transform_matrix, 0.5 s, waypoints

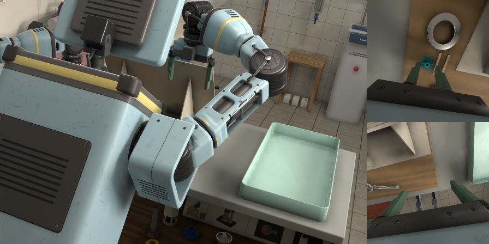R 481 -129 261, 0 0 -100, 0 -100 0, 110. L 566 340 52, 0 0 -100, 0 -100 0, 36. Base. Camera -877 -585 754, 87 29 -40, 37 -92 13
right matrix: 1.000 -0.001 0.001 0.481 -0.001 -1.000 0.000 -0.129 0.001 0.000 -1.000 0.261; gripper: 0.110
left matrix: 1.000 0.000 0.003 0.566 0.000 -1.000 -0.004 0.340 0.003 0.004 -1.000 0.052; gripper: 0.036
base: 0.000 0.000 0.000

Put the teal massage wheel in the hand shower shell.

right matrix: 1.000 -0.001 0.000 0.482 -0.001 -1.000 0.000 -0.130 0.000 0.000 -1.000 0.261
left matrix: 1.000 0.000 0.002 0.564 0.000 -1.000 -0.004 0.341 0.002 0.004 -1.000 0.032
